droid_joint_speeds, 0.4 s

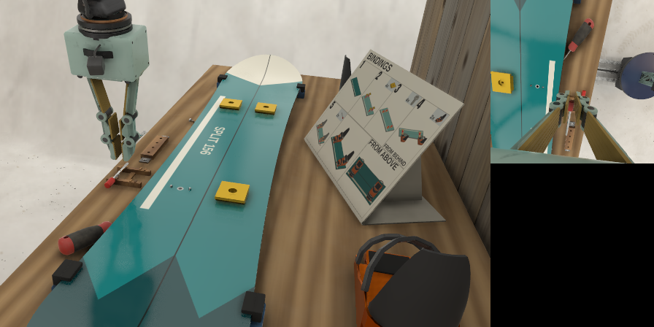R joints 94 33 105 10 43 79, 17 -741 83, 12 -1 -99, 2 100 0, 12. Torso joints 20. Base. Camera -760 -1088 483, 88 11 -46, 15 -99 7

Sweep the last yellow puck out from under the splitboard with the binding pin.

[0.00, -0.01, -0.01, 0.00, 0.02, 0.00, 1.00, 0.000, 0.000, 0.000, 0.000]
